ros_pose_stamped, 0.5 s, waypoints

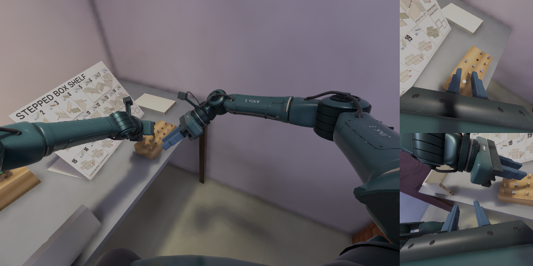R 536 -89 160, 1 85 -52, 92 -21 -34, 34. L 688 -42 108, 65 -30 -70, -43 -90 0, 23. Base. Head -22 42. Camera 107 -31 580, 69 -28 -67, -37 -93 0
right_pose: {position: {x: 0.5364, y: -0.0894, z: 0.1597}, orientation: {x: -0.731, y: -0.476, z: -0.270, w: 0.407}}
right_gripper: {position: 0.0338}
left_pose: {position: {x: 0.6881, y: -0.0421, z: 0.1080}, orientation: {x: 0.900, y: -0.201, z: 0.378, w: 0.085}}
left_gripper: {position: 0.0229}
base: {forward: 0.0000, left: 0.0000, turn_left: 0.000}
head: {pan: -0.382, tilt: 0.733}

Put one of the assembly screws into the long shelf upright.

right_pose: {position: {x: 0.5364, y: -0.0895, z: 0.1596}, orientation: {x: -0.731, y: -0.476, z: -0.270, w: 0.407}}
left_pose: {position: {x: 0.6840, y: -0.0431, z: 0.0628}, orientation: {x: 0.901, y: -0.201, z: 0.374, w: 0.084}}
